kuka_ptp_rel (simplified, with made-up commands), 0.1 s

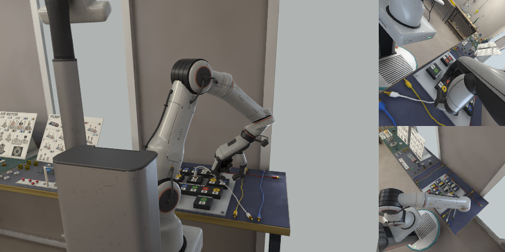R joints 32 18 105 -124 -100 62, 455 -154 956, 8 -1 -100, -28 96 -3, 11, tips 24 43 155, 25 91 157, 9 61 105, -14 57 94, -30 55 84. Torso joints 500. Base. Camera -601 -310 1477, 92 28 -26, 29 -96 -2

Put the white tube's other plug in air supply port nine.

PTP_REL {A1 -0.24, A2 2.06, A3 -1.64, A4 -1.90, A5 -2.87, A6 1.20}
GRIP(11.1)
